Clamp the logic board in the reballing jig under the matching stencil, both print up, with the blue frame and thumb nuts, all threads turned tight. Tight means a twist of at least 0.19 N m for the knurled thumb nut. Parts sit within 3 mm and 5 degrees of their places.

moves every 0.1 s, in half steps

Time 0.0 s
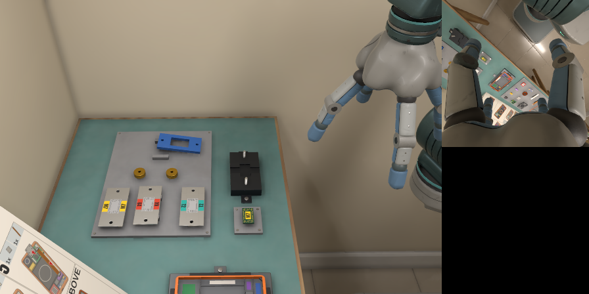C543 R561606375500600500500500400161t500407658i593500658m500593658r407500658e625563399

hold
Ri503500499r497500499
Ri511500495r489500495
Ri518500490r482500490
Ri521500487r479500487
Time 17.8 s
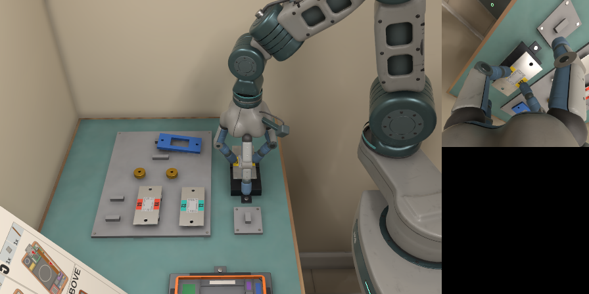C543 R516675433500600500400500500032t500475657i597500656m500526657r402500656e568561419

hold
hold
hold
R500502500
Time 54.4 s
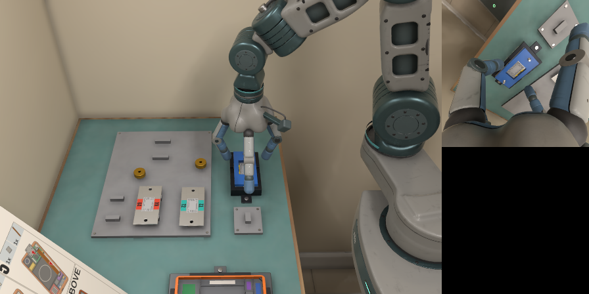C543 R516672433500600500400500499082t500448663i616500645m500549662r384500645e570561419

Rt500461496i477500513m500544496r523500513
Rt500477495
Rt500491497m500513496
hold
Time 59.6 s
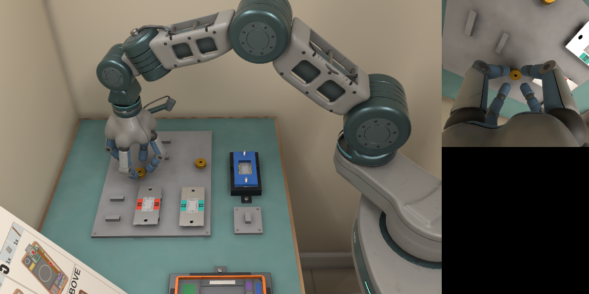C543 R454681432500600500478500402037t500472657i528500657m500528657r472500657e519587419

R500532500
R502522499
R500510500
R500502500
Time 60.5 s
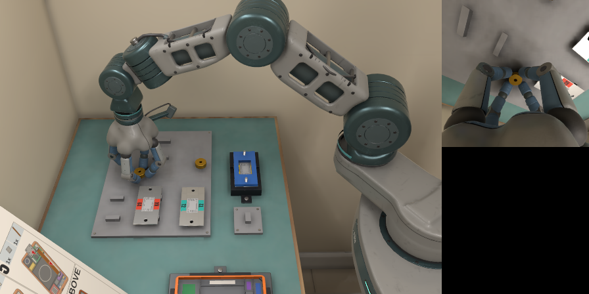C543 R454684432500600500478500402027t500477657i522500657m500523657r477500657e518588420

Rt500504500i496500500m500496500r504500500
Rt500503501i498500501m500498501r502500501
Rt500498501i502500501m500502501r498500501
Rt500500499i497500498m500497498r503500498
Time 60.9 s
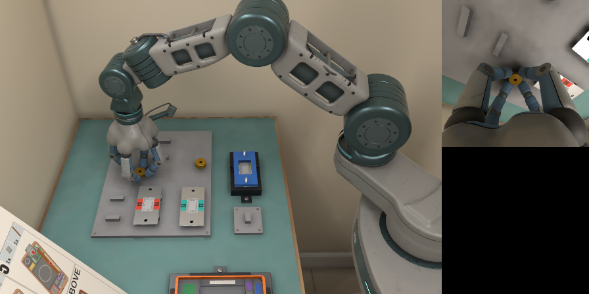C543 R454684432500600500478500402025t500478657i522500657m500522657r478500657e518588420

Rt500503497i493500496m500493496r507500496
R500492500
R500478500t500504498i492500497m500493497r507500497
R506460499500496500500t500504499
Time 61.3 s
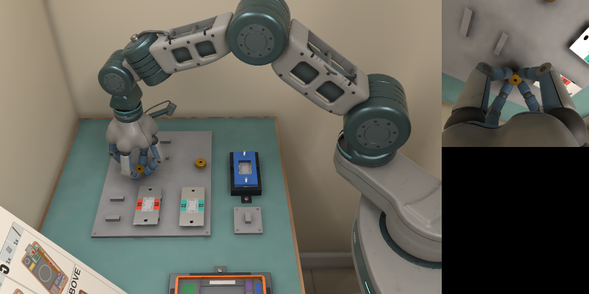C543 R454682432500600500478500402022t500479656i520500656m500520656r480500656e518588419

R519440497500488500500
R546444493500474500500i493500497m500494498
R577466489500458500500
R599490484499446498500
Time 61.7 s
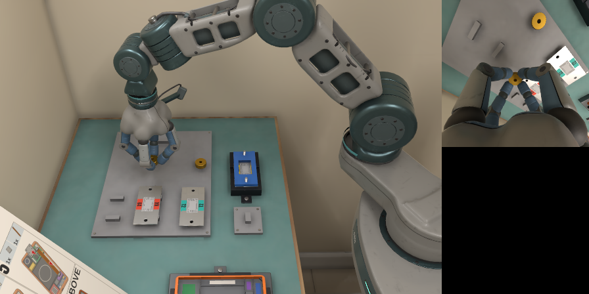C543 R466673430500600500501500400022t500479656i520500656m500520656r480500656e528579419

R606498485499440498500e588462506
R606500485499440498500
R608498484499440498500
R606498483499440498500
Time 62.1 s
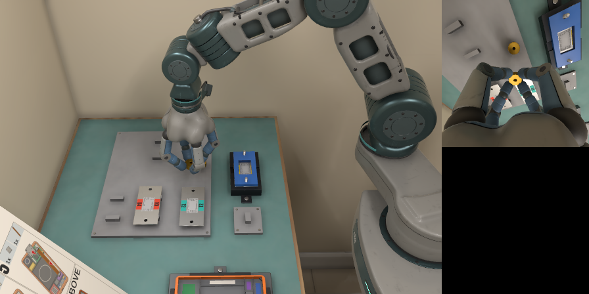C543 R488673427500600500543500410022t500479656i520500656m500520656r480500656e547571419

R606500483499440498500
R606500485500442500500
R604498484500442500500
R589502485499450498500
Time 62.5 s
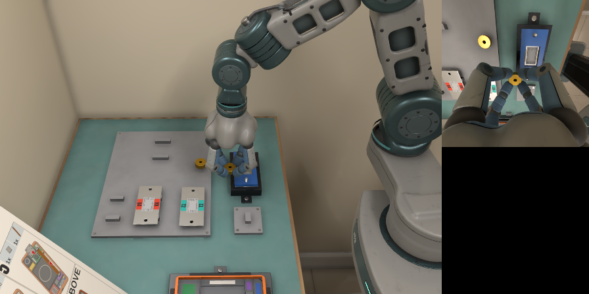C543 R509673423499600500576501435022t500479656i520500656m500520656r480500656e565564418

R563512491499464498500
R536514496499480498500
R514506497499492498500
hold
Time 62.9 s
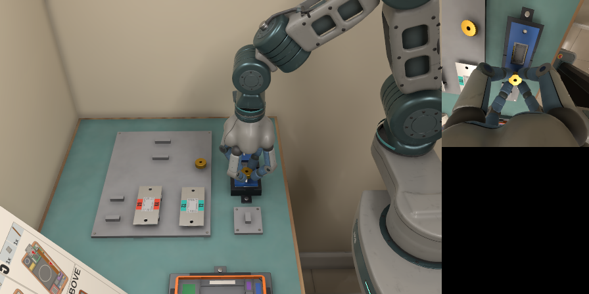C543 R516675422500600500584500446022t500479656i520500656m500520656r480500656e571563417

hold
hold
R498502501500492500500
R498504501500484500500
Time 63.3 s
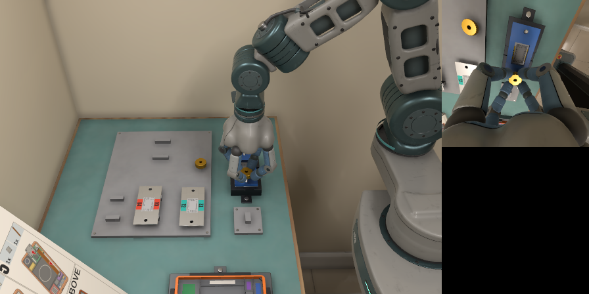C543 R516675422500600500585500447022t500479656i520500656m500520656r480500656e570563418

R498504501500480500500
R498504501500480500500
R500506500
R500508500500494500500
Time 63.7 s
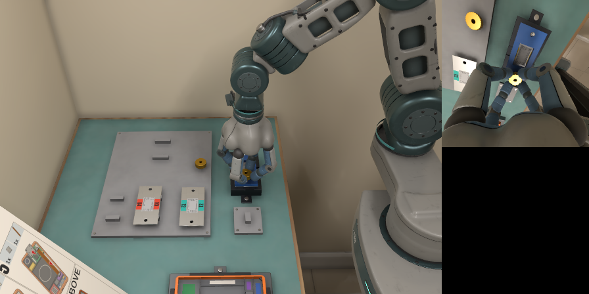C543 R516676422500600500591499458022t500479656i520500656m500520656r480500656e569563418

R500510500
R500512500
hold
Rt500503499m500493497
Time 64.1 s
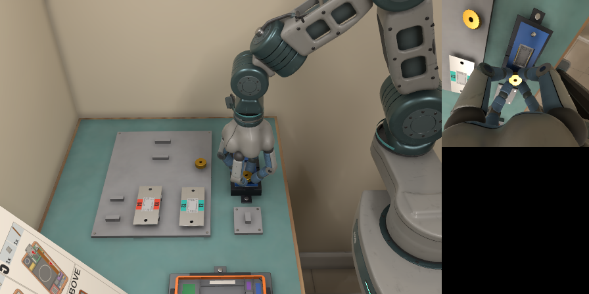C543 R516678422501600500591499459021t500480656i520500656m500520656r480500656e568563418

hold
hold
R498502501500546500500t500504498i490500495m500490495r509500496
R498502501500592500500
R498502501500614500500r510500496e501504502
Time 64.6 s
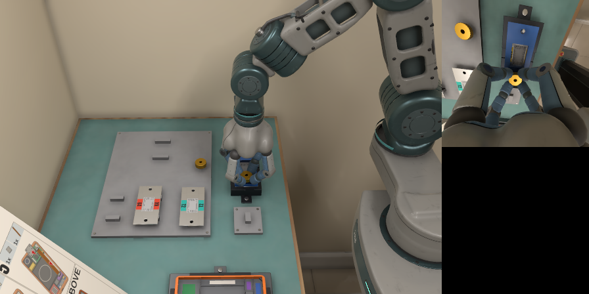C543 R516678422501600500575499434021t500480656i520500656m500520656r480500656e568563418

R498502501501616502500
R498502501501616502500
R498502501500616500500
R498502501499614498500
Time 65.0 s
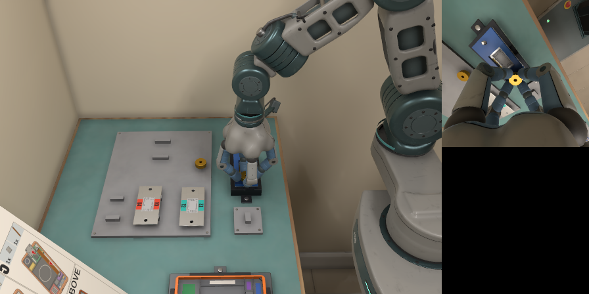C543 R516678422500600500502500400021t500480656i520500656m500519656r481500656e568563418

R498502501499614498500
R498502501500616500500
R498502501502616499500
R500502500500614500500e498504501
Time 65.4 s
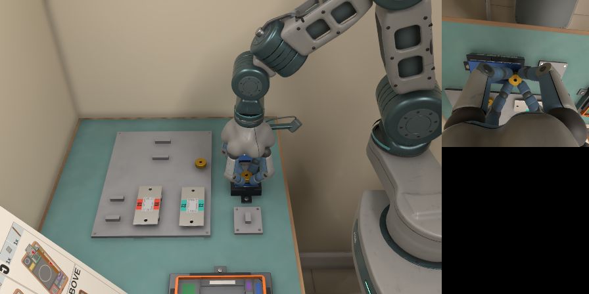C543 R516678422500600500429500430021t500480656i520500656m500519656r481500656e568563417

R500502500500614500500
R500502500500616500500
R498502501499616498500
R500502500500614500500
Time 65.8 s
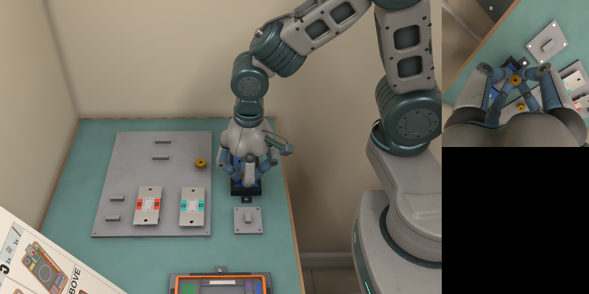C543 R516678422500600500400500505021t500479656i520500656m500519656r480500656e567563417

R500502500500614500500
R500502500500614500500
R500502500500614500500e501504502
R500502500500614500500
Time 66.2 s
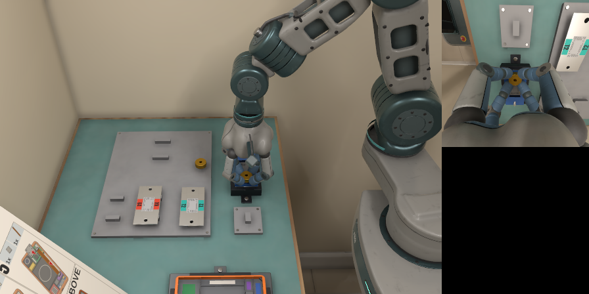C543 R516678422501600500435500576021t500479656i520500656m500519656r480500656e567562417

R499502498500614500500
R497502499500614500500
R499502498500614500500
R499502498501614502500
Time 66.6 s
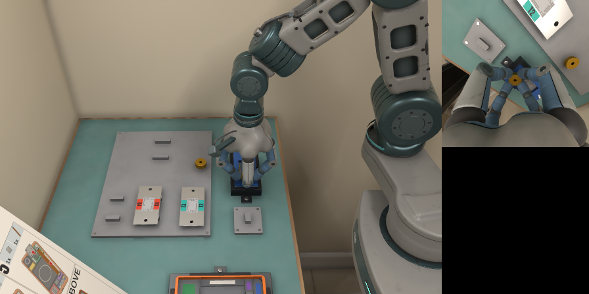C543 R516678422501600500511500599021t500480656i520500656m500519656r480500656e567562417

R497502499500614500500
R497502499500614500500
R497502499500614500500e501502502
R497502499501614502500
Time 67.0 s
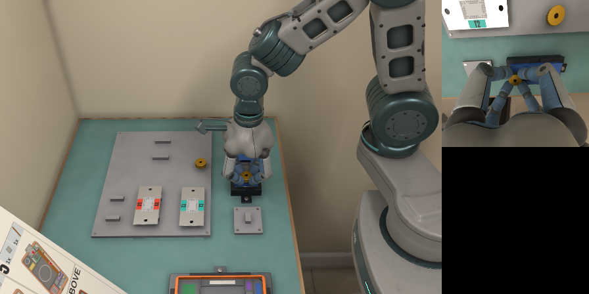C543 R516678422501600500573500568021t500480656i520500656m500519656r480500656e566562417

R497502499501606502500
R497502499500570500500
hold
hold
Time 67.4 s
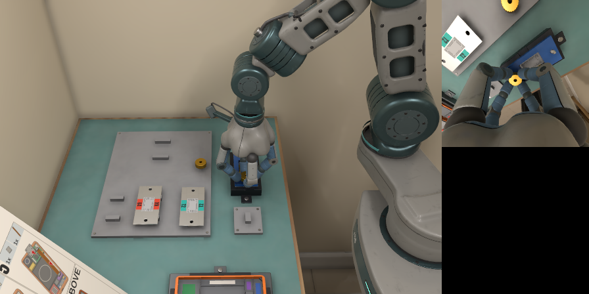C543 R516678422500600500599500513021t500480656i520500656m500520656r480500656e566562417

hold
Rt500502500i495500498m500495498r505500498
R498502501500496500500t500499500i499500500m500499500r499500500
Rt500498500i502500500m500502500r498500500
R498502501500488500500t500497500i503500500m500503500r497500500
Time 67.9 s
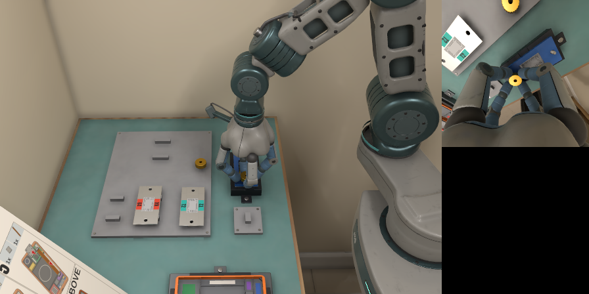C543 R516678422500600500599500515025t500478656i521500656m500522656r478500657e566562417

R497502499500454500500
R500500500500414500500t500499500
R500500500500392500500
R500500500500386500500
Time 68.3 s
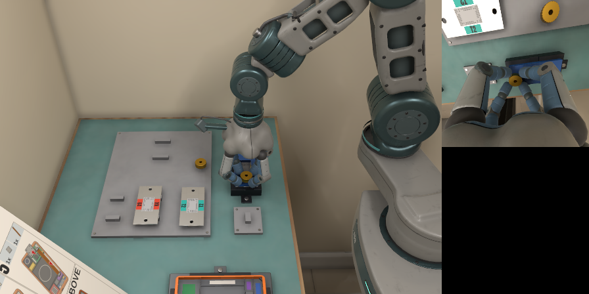C543 R516678422500600500573500568028t500477656i523500656m500523656r477500657e566562417

R500500500500386500500
R500500500500386500500r499500500
R500500500498384501500t500498501i502500501m500502501r498500501
R500500500498384501500i503500501r497500501
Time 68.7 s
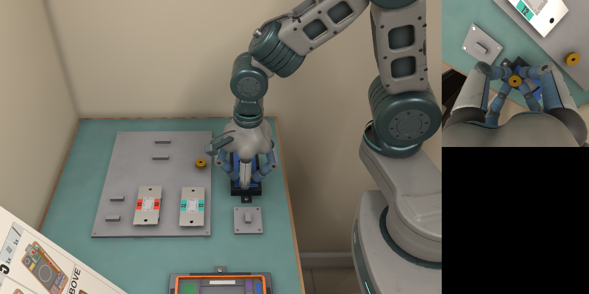C543 R516678422500600500499500600029t500476657i524500657m500524657r476500657e566562417

R500498500500386500500t500498501m500502501
R500498500500386500500t500498500m500502500
R500500500500384500500m500502500e506506504
R500500500500384500500t500499500i501500500r499500500
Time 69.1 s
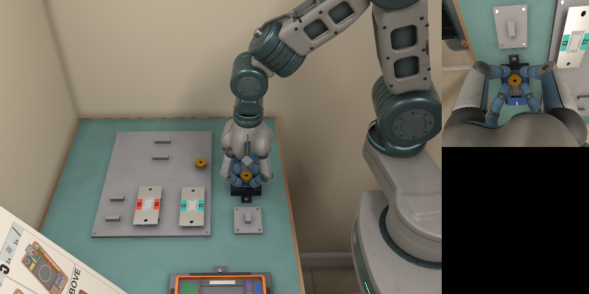C543 R516678422500600500426500567034t500474657i526500657m500526657r474500657e567562417

R500500500500384500500
R498500501500386500500
R498500501500386500500
R500498500500386500500
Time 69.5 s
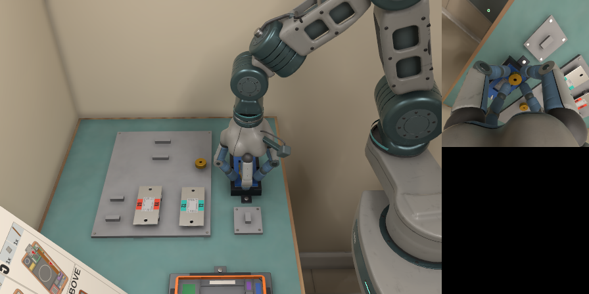C543 R516678422500600500400500491034t500473657i527500657m500527657r473500657e567563418

R499500498500384500500
R500500500500384500500
R500500500500384500500
R500500500500386500500
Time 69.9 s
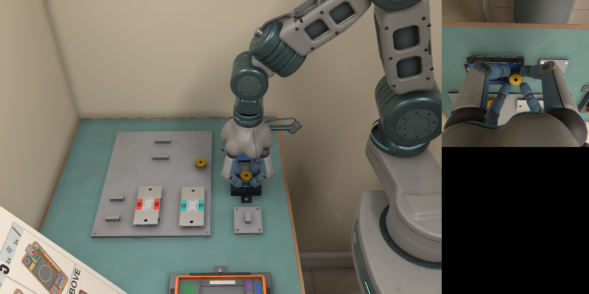C543 R516678422500600500439500421034t500473657i527500657m500527657r473500657e567563418

R500500500500386500500
R500500500500384500500e505504502
R500500500500384500500
R502500499500386500500
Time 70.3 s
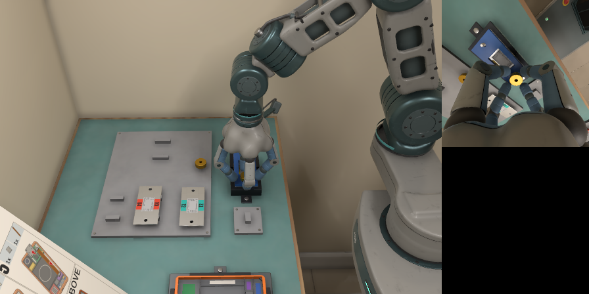C543 R516678422500600500517500401035t500473657i527500657m500527657r473500657e568564418

R499500498500386500500
R500500500500384500500
R500498500500384500500
R500498500500392500500
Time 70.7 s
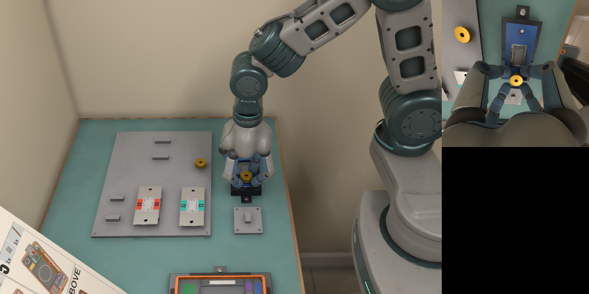C543 R515678422501600500584499445035t500473657i527500657m500527657r473500657e568563418

R500500500500432500500
R500500500500474500500
hold
R500500500
hold
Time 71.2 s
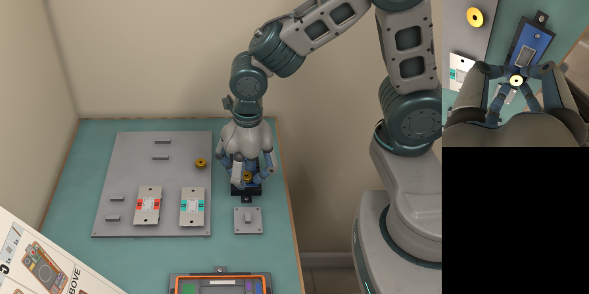C543 R515678422501600500593499464035t500473657i527500657m500527657r473500657e568563418

Rt500510500i491500500m500490500r505500500
hold
R500500500500502500500t500505500i496500500m500496500r505500500
R498500501498504501500i501500500m500502500r505500500
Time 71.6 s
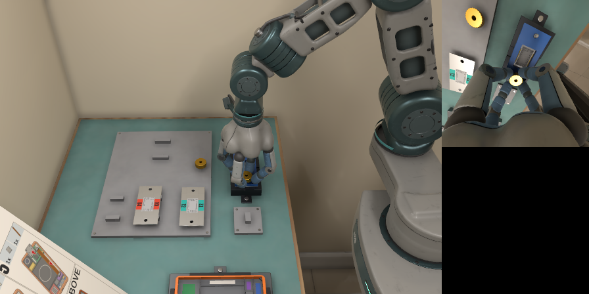C543 R516678422501600500593499463023t500480658i522500658m500522658r478500657e568563418

R498500501500526500500t500499500r505500500
R500500500500566500500t500502499i496500498m500494498r502500499e505506502
R500500500500598500500t500506498i491500497m500489496r506500497
R500500500500612500500t500508496i486500494m500485494r510500494
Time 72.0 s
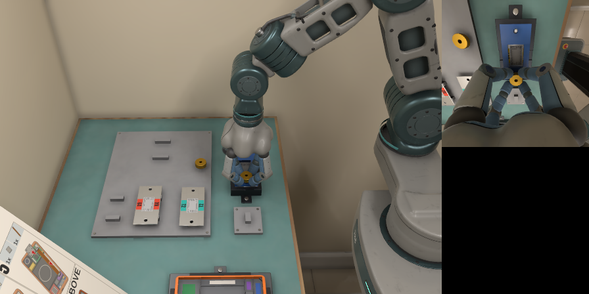C543 R516678422500600500563499423021t500481657i521500657m500521658r480500657e568564418

R500500500500614500500t500508496m500486494r511500494
R499498498500614500500
R499498498500616500500
R499498498502616499500
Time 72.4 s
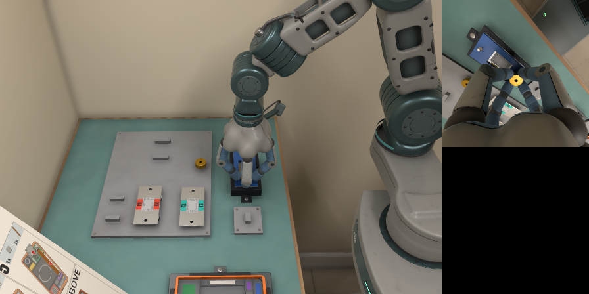C543 R516678423500600499496499400020t500482657i520500657m500521658r481500656e568563418

R499498498502614499500
R497498499500614500500
R497498499500616500500
R497498499500616500500e503500501
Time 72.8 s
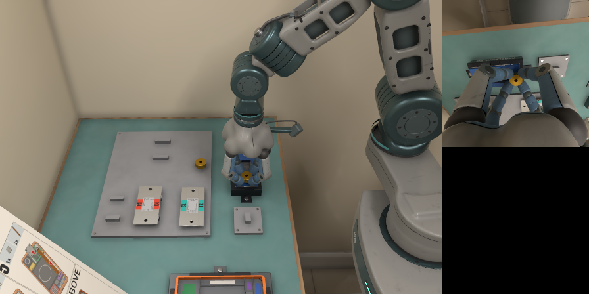C543 R516678423501600500418501443020t500482657i520500657m500521657r481500656e567563418

R497498499501614502500
R497496499501614502500r509500496
R496498500500616500500
R496498500500616500500
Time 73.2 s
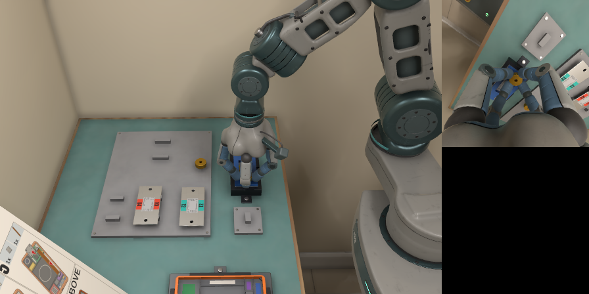C543 R516678422501600500402501522020t500481657i520500657m500520657r481500657e567563418

R496496500500616500500
R496496500500616500500e503502501
R496496500501614502500
R496496502501614502500
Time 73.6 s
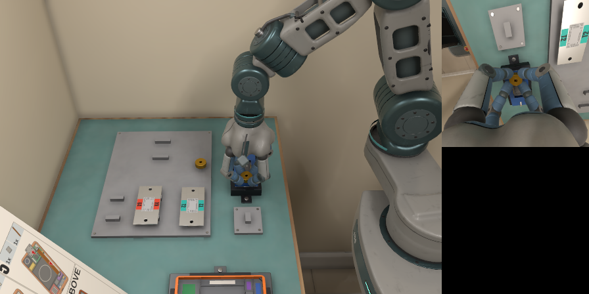C543 R516678422500600500449500586020t500481657i520500657m500520657r481500657e567563417

R496496502500616500500
R496496502500616500500
R496496502503616501500
R497496504503616501500
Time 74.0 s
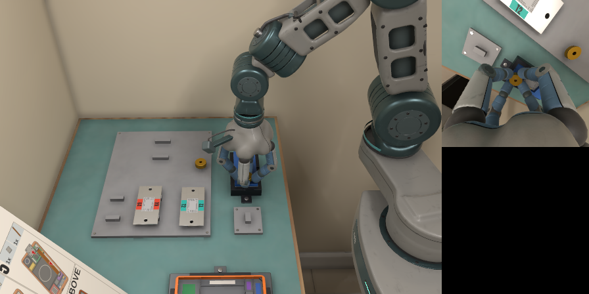C543 R516678422501600500519500598020t500481657i520500657m500520658r480500657e566562417

R497496504500616500500e504500503
R499496503500616500500
R499496503501616502500
R499496503502616499500
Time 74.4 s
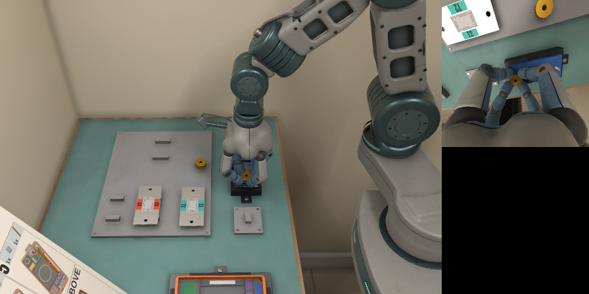C543 R516678422500600500590500543020t500481657i520500657m500521658r480500657e566562417

R499496503500590500500i488499495m499487494r510499496
R499496503500548500500i488499495m499487494r510499496
Ri488499495m499487494r510499496
Ri488499494m498487494r510499495
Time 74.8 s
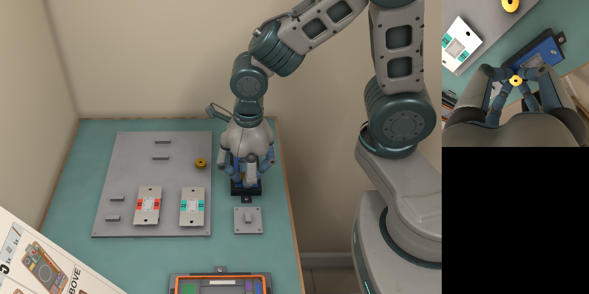C543 R516678422500600499599500513020t500481657i520500657m500521658r480500657e566561416

R501496502i488499494m498487494r510499495
Rt500506498i491499496m499490496r507499497
R501496502500498500500t500502499i497500499m500497499r502500499
R501496502500496500500t500499500i501500500m500501500r499500500
Rt500497500i503500500m500503500r497500500
R501498502500490500500t500495500i505500500m500505500r495500500
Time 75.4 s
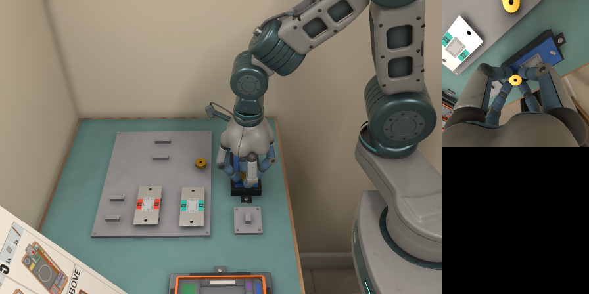C543 R516678422500600499599500515025t500479657i522500658m500523658r477500658e566561416

R500500500500454500500t500493500i506500500m500505500r494500500
R500500500500414500500t500495500r496500500
R500500500500392500500m500501499
R500500500500388500500
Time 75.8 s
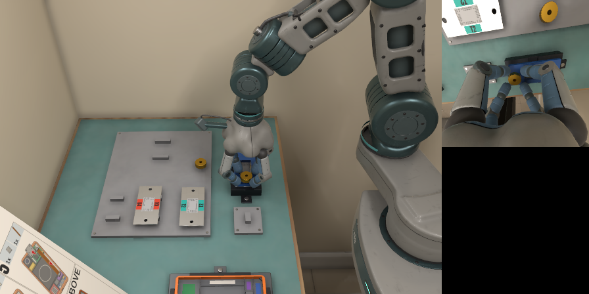C543 R516678423501600500573500569035t500473657i527500658m500527658r473500658e566562417

R500500500500386500500
R500498500500384500500
R500498500498384501500e510504506
R500500500498386501500
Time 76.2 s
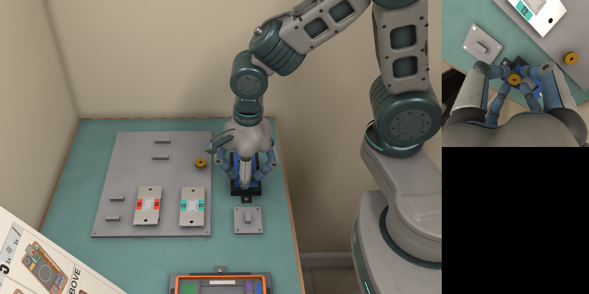C543 R516678423500600500499500600035t500473657i527500658m500527657r473500658e567562417

R502500499500386500500
R499500498500384500500
R500500500500384500500
R501500502500386500500
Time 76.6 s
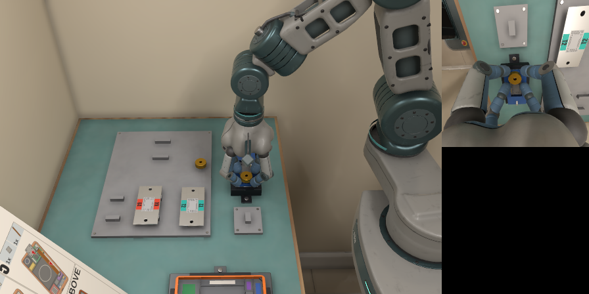C543 R516678423500600500426500567035t500473657i527500658m500527657r473500658e568562417

R500500500500386500500
R500500500500386500500
R500500500500384500500
R500500500500384500500
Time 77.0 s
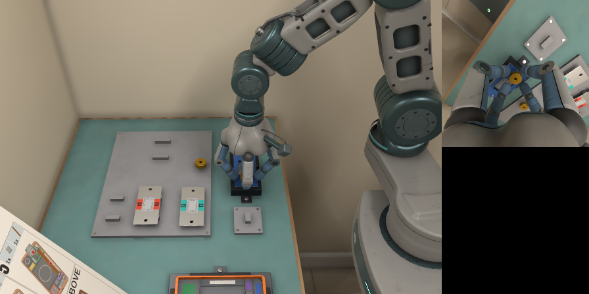C543 R516678423500600500400500491035t500473657i527500658m500527657r473500658e568562417

R500500500500386500500
R500498500500386500500e508506503
R500498500500384500500
R502498499500384500500
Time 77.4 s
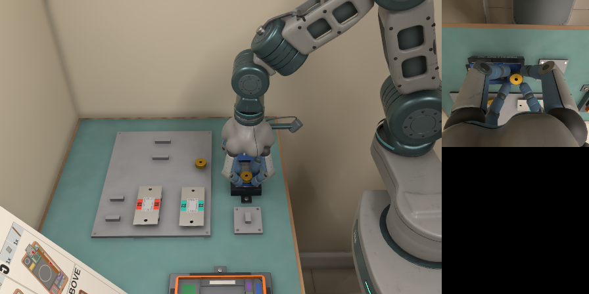C543 R516677423500600500439500421035t500473657i527500658m500527657r473500658e569563418

R499500498500386500500
R500500500500386500500
R500500500500384500500
R500500500500384500500
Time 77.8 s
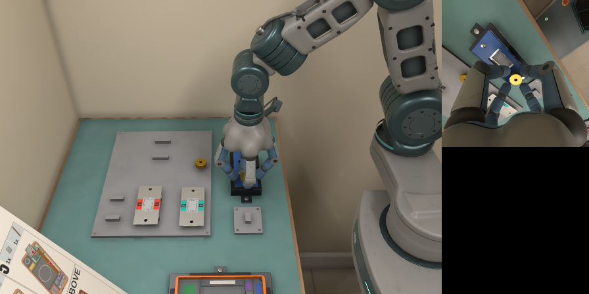C543 R516677422500600500517500401035t500473657i527500658m500527657r473500658e569563418

R500500500500386500500
R500500500500386500500
R500500500500384500500
R500500500500392500500
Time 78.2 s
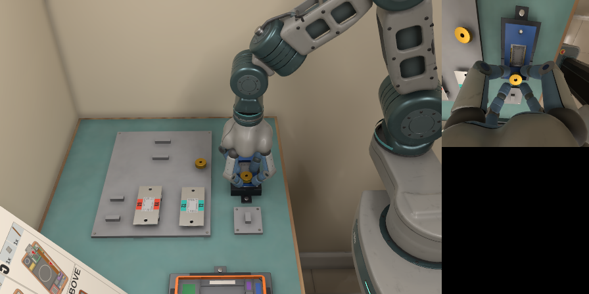C543 R516677422501600500584499445035t500473657i527500658m500527657r473500658e568563418

R500500500500432500500
R500500500498474501500
hold
R501500502501500502500
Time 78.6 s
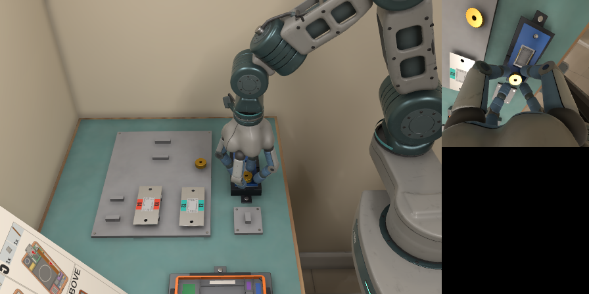C543 R516677423500600499593499464035t500473657i527500658m500527657r473500658e568563418

hold
hold
R500498500500502500500t500510500i495500500m500491500r505500500
hold
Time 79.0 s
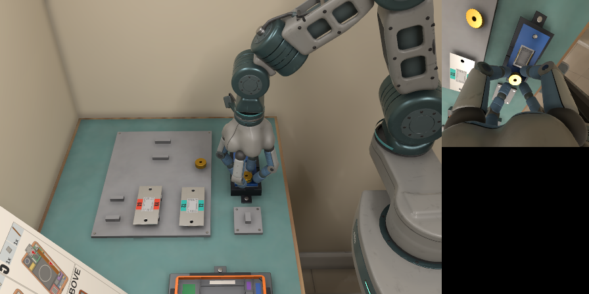C543 R516677423500600500593500463026t500478658i525500658m500523657r475500658e569563418

R500500500500504500500t500505500i495500500m500495500r506500500
R500500500500510500500i494500500m500501500r506500500
R500500500500546500500i495500500r501500500e503504501
R500500500500584500500t500504499i497500498m500493498r504500498
